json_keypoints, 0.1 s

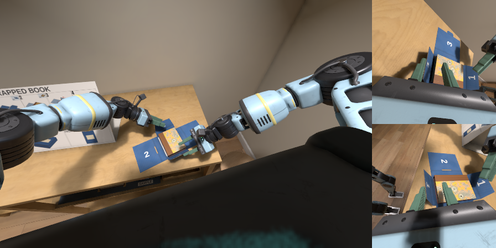R 391 -84 69, 9 79 -60, 90 19 38, 41. L 567 -10 67, -10 -76 -64, -91 -19 36, 40. Base. Camera 150 -22 572, 58 -17 -79, -28 -96 0
{"right": {"points": [380.5, -178.7, 141.0, 363.9, -89.3, 57.0, 418.8, -77.9, 80.2]}, "left": {"points": [578.9, 80.8, 144.3, 539.7, -15.8, 77.8, 594.7, -4.6, 56.3]}, "base": [0.0, 0.0, 0.000]}

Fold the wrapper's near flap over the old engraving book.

{"right": {"points": [406.2, -174.3, 148.7, 382.3, -86.5, 64.9, 438.8, -74.7, 82.8]}, "left": {"points": [552.6, 77.8, 151.1, 520.6, -19.2, 81.3, 577.0, -7.5, 64.9]}, "base": [0.0, 0.2, 0.000]}
